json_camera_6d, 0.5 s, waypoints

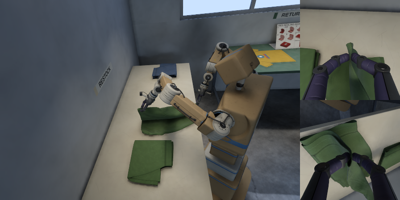R 364 44 1269, -28 91 32, -25 25 -94, 0, tips 0 -6 147, 0 9 147. L -64 70 1205, -52 66 54, 0 -63 78, 0, tips 0 9 144, 0 -7 144. Base. Camera 1790, -11 -77 -63
{"right": {"position": [0.364, 0.044, 1.269], "rotation": [0.927, 0.339, -0.158, -0.251, 0.248, -0.936], "gripper": 0.000, "thumb": [0.000, -0.006, 0.147], "index": [0.000, 0.009, 0.147]}, "left": {"position": [-0.064, 0.070, 1.205], "rotation": [-0.851, -0.407, -0.331, 0.000, -0.631, 0.775], "gripper": 0.000, "thumb": [0.000, 0.009, 0.144], "index": [0.000, -0.007, 0.144]}, "base": [0.000, 0.000, 0.000]}

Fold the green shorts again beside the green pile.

{"right": {"position": [0.368, 0.026, 1.289], "rotation": [0.927, 0.339, -0.159, -0.251, 0.250, -0.935], "gripper": 0.000, "thumb": [0.000, 0.027, 0.124], "index": [0.000, -0.037, 0.113]}, "left": {"position": [-0.059, 0.060, 1.217], "rotation": [-0.849, -0.394, -0.352, -0.027, -0.632, 0.774], "gripper": 0.000, "thumb": [0.000, -0.017, 0.128], "index": [0.000, 0.030, 0.117]}, "base": [-0.011, 0.029, -0.023]}
